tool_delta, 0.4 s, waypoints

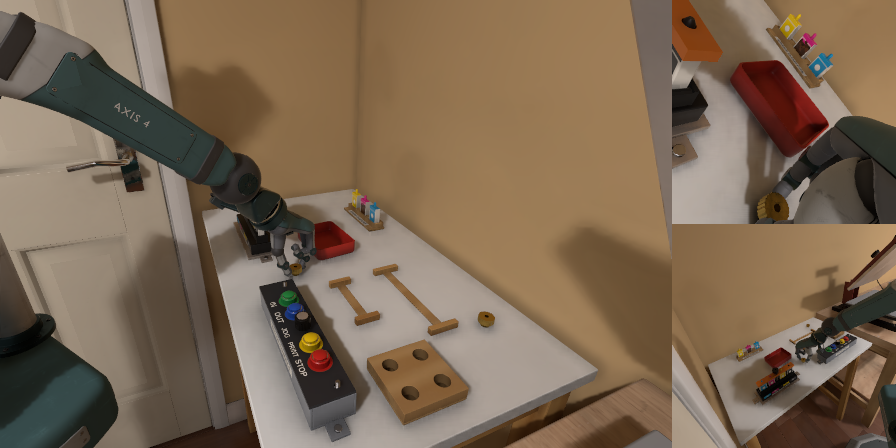R -78 383 616, 0 100 0, 72 0 70, 9, tips 16 30 124, 16 64 125, 6 44 72. Base. Camera 1263, 0 43 90, 100 0 0

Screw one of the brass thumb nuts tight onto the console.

R490488433500500500491t501513496i502488496m500500495 B500500500
